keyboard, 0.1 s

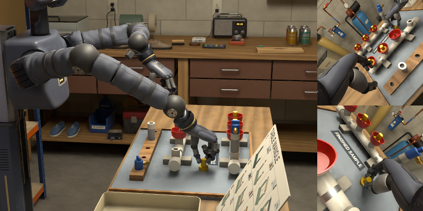R 140 689 1607, 0 100 0, 97 0 26, 12, tips 15 33 125, 24 60 126, 6 61 126, -10 40 66, -22 39 60. L 4 565 1922, 0 100 0, -91 0 43, 39, tips 14 -20 124, 23 -74 125, 6 -74 125, -10 -40 66, -21 -39 59. Camera 1600, 0 30 95, 100 1 0

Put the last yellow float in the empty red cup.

R> r1 x12 thumb 0 1 -1 index 0 1 0 middle 0 1 0
